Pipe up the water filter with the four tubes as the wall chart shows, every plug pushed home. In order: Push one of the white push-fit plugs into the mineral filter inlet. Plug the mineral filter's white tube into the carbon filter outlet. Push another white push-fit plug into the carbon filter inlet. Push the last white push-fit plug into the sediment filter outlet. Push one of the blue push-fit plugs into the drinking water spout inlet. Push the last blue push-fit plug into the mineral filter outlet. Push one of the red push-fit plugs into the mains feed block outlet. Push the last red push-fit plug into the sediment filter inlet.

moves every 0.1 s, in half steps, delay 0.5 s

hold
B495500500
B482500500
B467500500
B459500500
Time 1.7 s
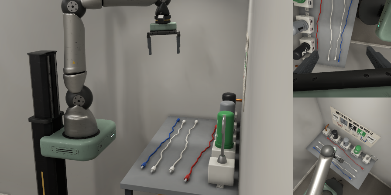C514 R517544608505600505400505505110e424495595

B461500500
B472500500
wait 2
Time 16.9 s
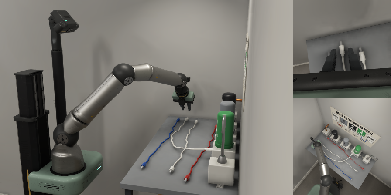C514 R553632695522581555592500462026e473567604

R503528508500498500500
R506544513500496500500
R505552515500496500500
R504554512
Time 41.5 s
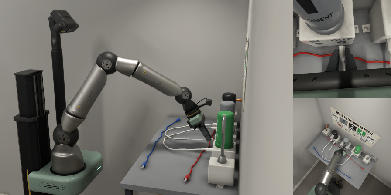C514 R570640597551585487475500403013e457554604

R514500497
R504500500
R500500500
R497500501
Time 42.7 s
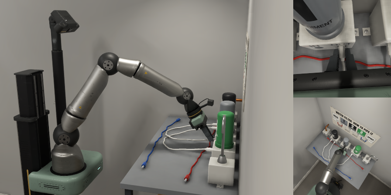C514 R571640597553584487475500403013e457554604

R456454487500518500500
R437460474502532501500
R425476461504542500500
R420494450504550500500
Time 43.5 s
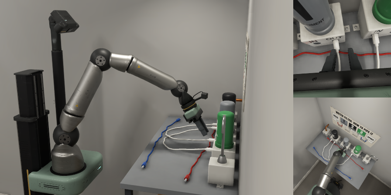C514 R562631594551584481463501407026e448549606

R416504451503552499500
R416504451501552498500
R414504450501552498500
R413502452503552497500
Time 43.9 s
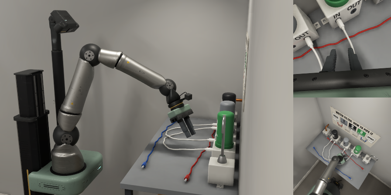C514 R544630583541584465431505428026e436545607

R415502453503552497500
R417502453501552498500
R424502458501548498500
R434502464501540498500
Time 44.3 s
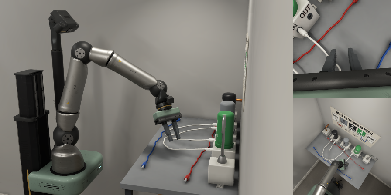C514 R525631572527585454408508461026e428542605

R451502473501530498500
R468500483500522500500
R482500491
hold
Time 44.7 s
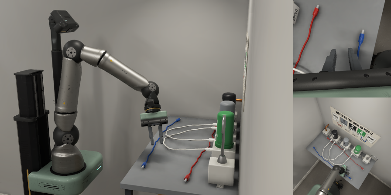C514 R506632562509585448401511500026e420541602

R500500500500500500500
hold
R500502500
R500514496
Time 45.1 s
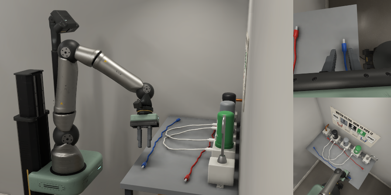C514 R494632556497585448404512525026e416540600

R502530490
R503544486
R504552484
R504552489500498500500
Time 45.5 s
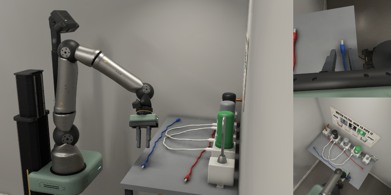C514 R494632556497585448404512525026e416540600

R505544493
R503530499
R502516501
R502506501
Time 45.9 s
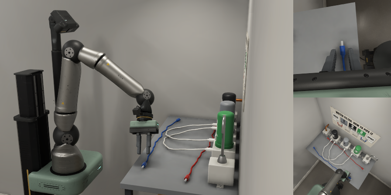C514 R494639553497585448404512525026e420541601

hold
hold
R500500500
R500500500500500500474
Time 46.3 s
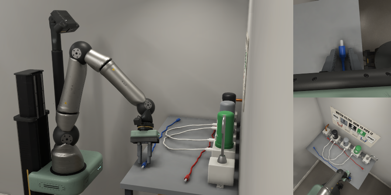C514 R495648552497585448404512525026e428542602

hold
hold
hold
hold
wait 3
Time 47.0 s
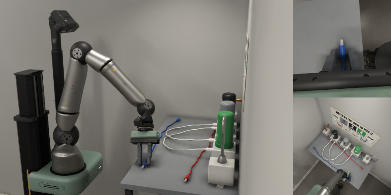C514 R495648552497585448404512524017e428542603

R497476503
R498450506500498500500
R507428503500488500500
R522422498500476504500
R538436491500462506500
R553456484499452508500
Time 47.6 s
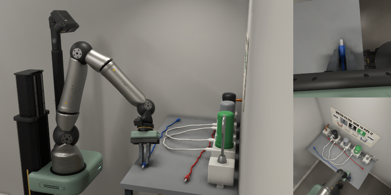C514 R495646552497585448404512524014e427542602

R559466480499446508500
R560470478499446508500
R560470478497446507500
R560476478497444507500
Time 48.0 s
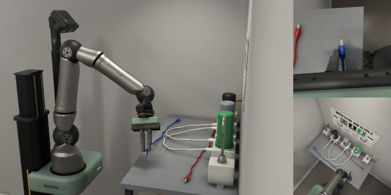C514 R500631552505585448401509507014e418540600

R555492474499444504500
R553510469499444502500
R550524464498444499500
R548532463498446499500
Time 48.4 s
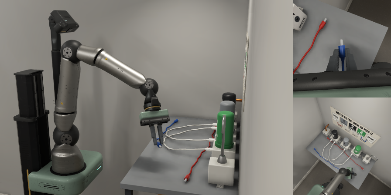C514 R513624547519586452406503466014e421541600

R547534462500446500500
R548536465500446500500
R550540465501450498500
R549544472501460498500
